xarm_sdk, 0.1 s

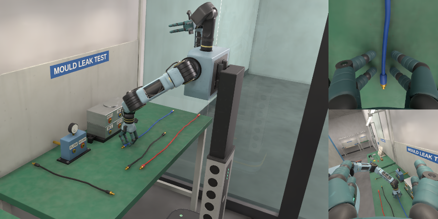R 305 -209 670, 26 96 -7, 93 -27 -23, 112, tips 19 -66 131, 19 66 131, -19 66 131, -19 -66 131. L 422 151 15, 0 0 -100, -100 3 0, 26, tips 19 21 131, 19 -21 131, -19 -21 131, -19 21 131. Base. Camera -482 1637 948, 39 -84 -38, -90 -44 7
right.set_servo_cartesian([305.3, -208.5, 669.5, -106.7, -75.9, 0.9])
right.set_gripper_position(850)
right.move_thumb(18.6, -65.9, 131.2)
right.move_index(18.6, 65.7, 131.2)
right.move_middle(-18.6, 65.7, 131.2)
right.move_ring(-18.6, -65.7, 131.2)
left.set_servo_cartesian([422.5, 150.5, 14.7, 179.9, -0.1, -91.9])
left.set_gripper_position(197)
left.move_thumb(18.6, 21.2, 131.0)
left.move_index(18.6, -20.9, 130.9)
left.move_middle(-18.6, -20.8, 130.9)
left.move_ring(-18.6, 20.9, 130.9)
base.move(0.0, 0.0, 0.0)

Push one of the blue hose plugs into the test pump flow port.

right.set_servo_cartesian([306.0, -208.6, 669.4, -106.8, -75.9, 1.0])
left.set_servo_cartesian([422.3, 150.2, 13.2, 179.8, -0.2, -91.9])
left.set_gripper_position(127)
left.move_thumb(18.6, 16.2, 131.0)
left.move_index(18.6, -15.9, 130.9)
left.move_middle(-18.6, -16.9, 130.9)
left.move_ring(-18.6, 15.9, 130.9)
base.move(-0.1, 0.0, 0.0)
